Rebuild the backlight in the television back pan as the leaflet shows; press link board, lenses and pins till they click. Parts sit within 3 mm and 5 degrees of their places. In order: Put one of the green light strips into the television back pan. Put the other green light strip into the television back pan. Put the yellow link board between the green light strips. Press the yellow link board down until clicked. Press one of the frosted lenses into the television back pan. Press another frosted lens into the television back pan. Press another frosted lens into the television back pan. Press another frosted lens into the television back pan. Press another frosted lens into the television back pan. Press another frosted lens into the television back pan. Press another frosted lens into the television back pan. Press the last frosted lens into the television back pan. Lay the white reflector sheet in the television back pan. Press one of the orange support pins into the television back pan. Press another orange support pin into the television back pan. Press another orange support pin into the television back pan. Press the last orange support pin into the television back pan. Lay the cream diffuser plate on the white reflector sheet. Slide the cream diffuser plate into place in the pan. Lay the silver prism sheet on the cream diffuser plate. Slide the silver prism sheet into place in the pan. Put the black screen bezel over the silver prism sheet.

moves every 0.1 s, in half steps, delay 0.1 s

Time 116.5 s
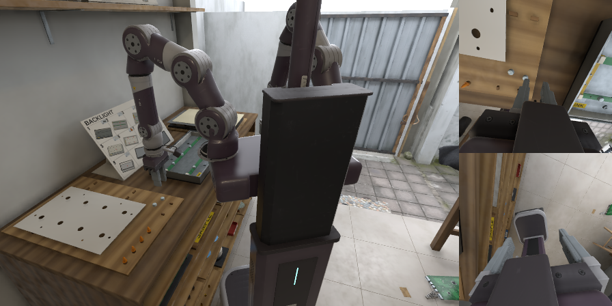C530 R545621500500600500598500519094e558499476 L427639438500600500532500595026e436513435

L487524439
L491530463
L496528482
L498516494
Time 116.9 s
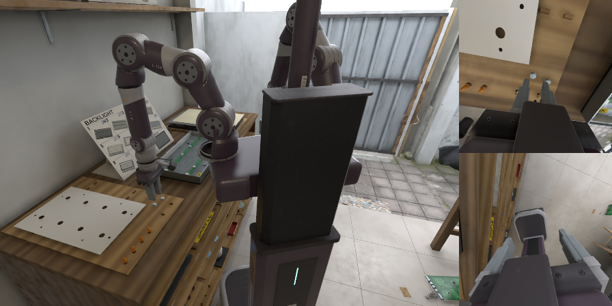C530 R545621500500600500598500519094e558499476 L425645425500600500532500595026e434518424

L499504498500500500500
hold
hold
hold
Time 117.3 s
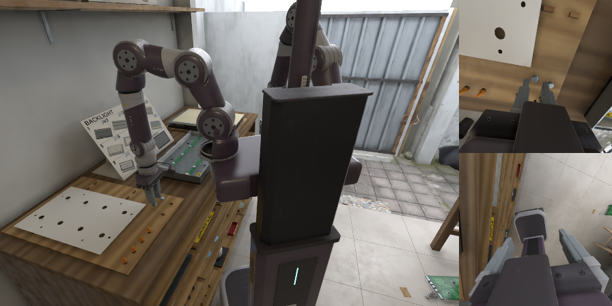C530 R545621500500600500598500519094e558499476 L424647425500600500532500595026e433521423

hold
L499510498
L495524498
L495528498
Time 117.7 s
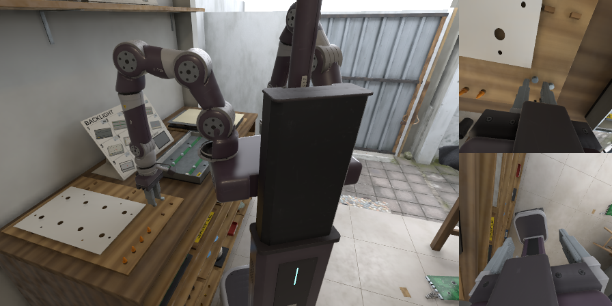C530 R545621500500600500598500519094e558499476 L424649425500600500532500595026e433522423

L497522499
hold
L502502499
hold
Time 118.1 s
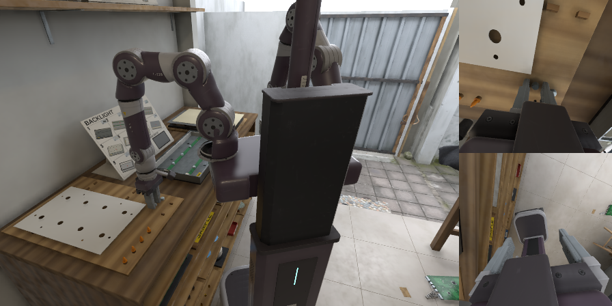C530 R545621500500600500598500519094e558499476 L423653424500600500532500595026e432526423

hold
hold
L502498499500500500474
hold
hold
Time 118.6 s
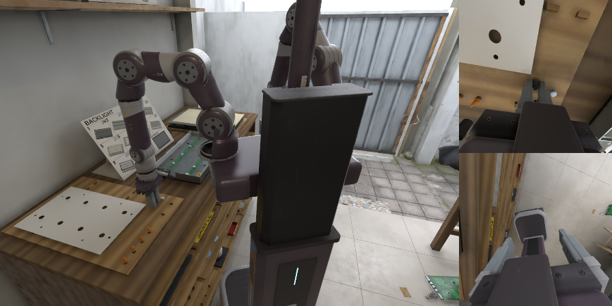C530 R545621500500600500598500519094e558499476 L423653424500600500532500595014e432527423

hold
L503484501
L504458505
L512438521
L522432545
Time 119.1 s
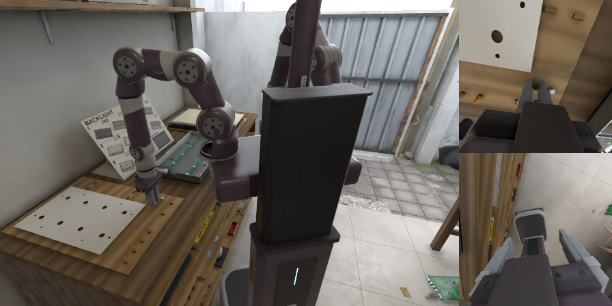C530 R545621500500600500598500519094e558499476 L423649425500600500532500595014e433523424

L532444569
L541468587
Re498500501 L545488594e532488580
L546498596e534498581
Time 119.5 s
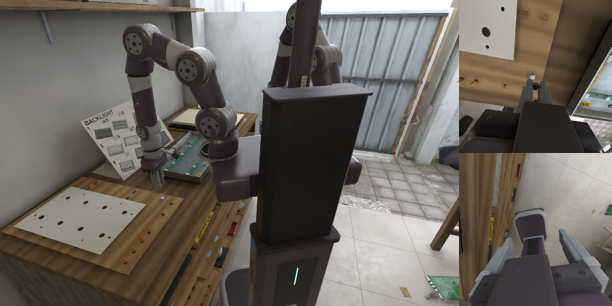C530 R546621500500600501598500519094e558499476 L428638439500600499532501595014e439512435

L548500596e536502581
L549498597500500500500e541502577
L545496599e553502566
L544494601
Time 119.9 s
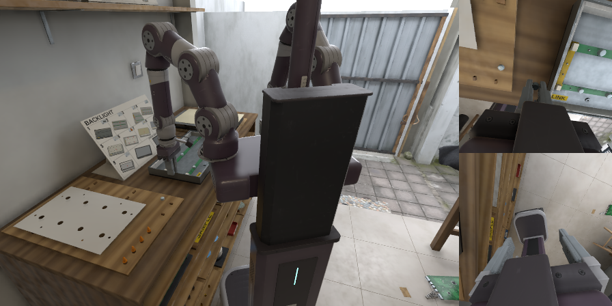C530 R545622500500600500598500519094e558499476 L437637459500600499531501595014e448512451

L545496599
L544494601
L545496599
L545496601
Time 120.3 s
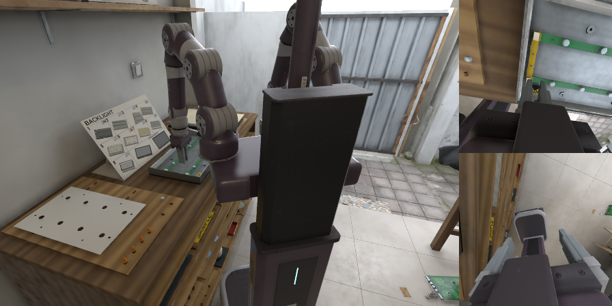C530 R546621500500600501598500519094e559499476 L445636480499600499531501595014e458513462

L544496601
L544494601
L544494601
L544496601
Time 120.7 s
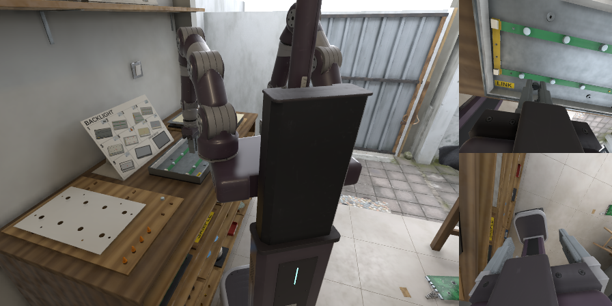C530 R546621500500600500598500519094e559499476 L453636498499600499531501595014e466516472

L544496601
L544496601
L544496601503502501500
L544496601
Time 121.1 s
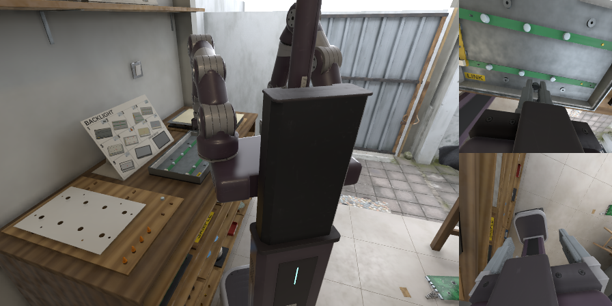C530 R546621500500600501598500519094e559499476 L463635522499600499531501595014e473523481

L540498598
L538504593
L534516579
L528530562
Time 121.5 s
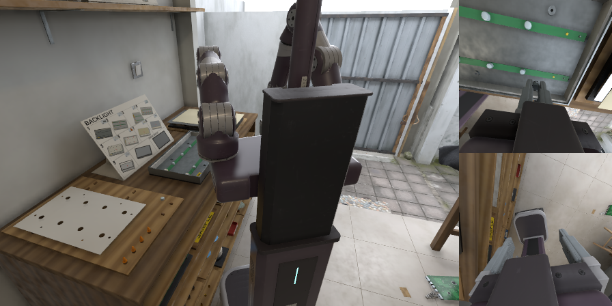C530 R546621500500600501598500519094e559499476 L471635542499600499532501595014e479533489

L518538540
L509538520
L502530506
hold
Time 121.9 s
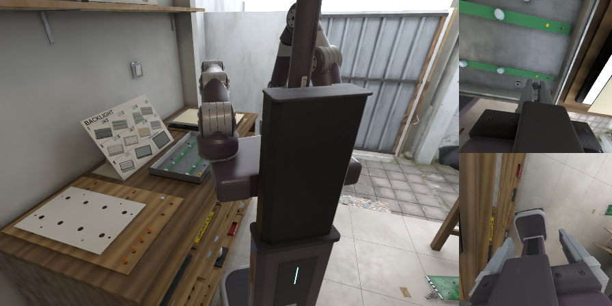C530 R546622500500600500598500519094e559499476 L475641551499600499532501595014e481546494

hold
hold
hold
hold
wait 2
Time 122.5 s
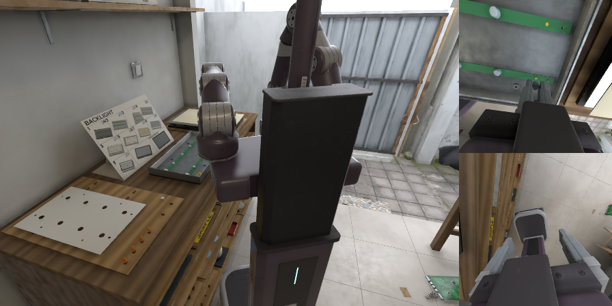C530 R546621500500600500598500519094e559499476 L475644552499600500532500595014e481547494

hold
L500514500
L498530501
L497532499
L497522499
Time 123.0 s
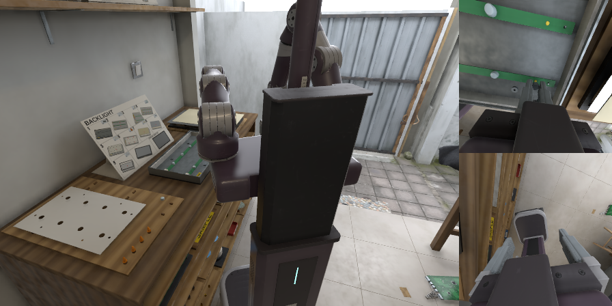C530 R546621500500600500598500519094e559499476 L475647552499600499532501595014e481550495

L499516498
L501516497
L502516499
L501518497
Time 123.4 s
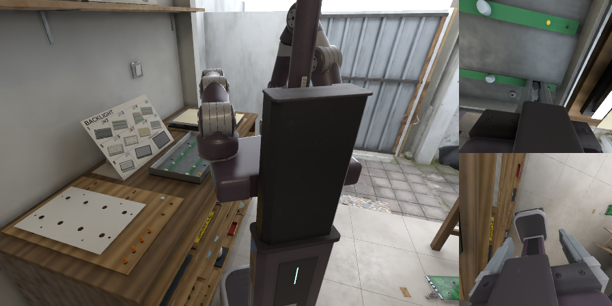C530 R546621500500600500598500519094e559499476 L475651552499600500532500595014e480553496

L501520497
hold
hold
hold
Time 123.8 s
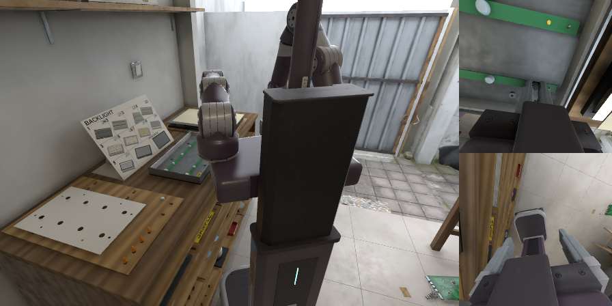C530 R546621500500600501598500519094e558499476 L475652552499600500532500595015e480555496

hold
L501510497
L501504497500500500512
hold
hold
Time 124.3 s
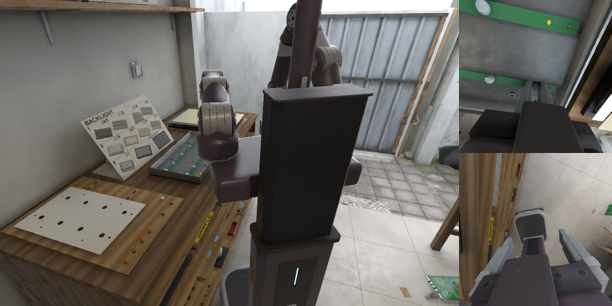C530 R546622500500600500598500519094e559499476 L475652552499600500532500595016e480554496

L503504501
L503500501
L501476497
L499450490500504500500
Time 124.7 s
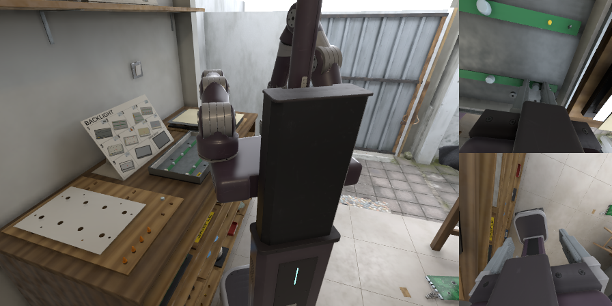C530 R546621500500600500598500519094e559499476 L475652552499600500532501595026e480554496

L488430466499514498500
L479430440499524498500
L470450419499530498500
L466476408497536499500
